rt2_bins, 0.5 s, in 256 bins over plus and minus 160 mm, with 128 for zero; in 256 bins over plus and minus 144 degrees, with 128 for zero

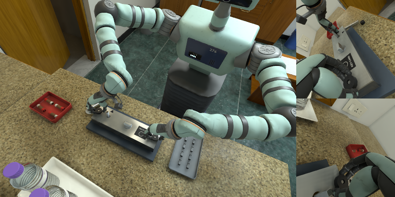R 625 -259 79, 0 0 -100, 55 -83 0, 26, tips 12 20 104, 21 58 105, 5 59 105. L 597 3 79, 0 1 -100, -30 95 0, 26, tips 13 -21 104, 20 -60 106, 5 -59 105. Base. Camera 852 72 646, -56 -27 -79, -52 85 8

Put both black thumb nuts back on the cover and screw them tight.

0 128 128 128 128 128 183 161 129 128 128 128 128 128 128 128 128 128 128 128 128 128 173 163 128 128 128 128 129 128 128 128 128 128 128 128
